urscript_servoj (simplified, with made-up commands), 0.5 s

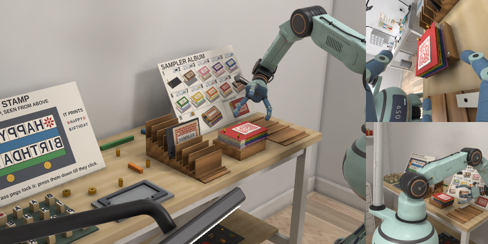R joints 25 60 73 47 100 27, 454 -36 105, -28 90 -33, 8 -32 -95, 119, tips 0 -68 147, 58 34 148, -58 34 147. Torso joints 276. Base. Camera -405 1675 821, 52 -77 -38, -82 -57 1
servoj([0.4361, 1.0557, 1.2750, 0.8217, 1.7527, 0.4795])
rq_move(42)
set_thumb([0.000, -0.068, 0.147])
set_index([0.058, 0.034, 0.148])
set_middle([-0.058, 0.034, 0.147])
set_torso([0.276])
set_base([0.000, 0.000, 0.0000])

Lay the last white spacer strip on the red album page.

servoj([0.3927, 0.9163, 1.3363, 0.6128, 1.5160, 0.4160])
rq_move(20)
set_thumb([0.000, -0.073, 0.146])
set_index([0.063, 0.036, 0.147])
set_middle([-0.064, 0.037, 0.147])
set_base([0.000, 0.000, -0.0004])
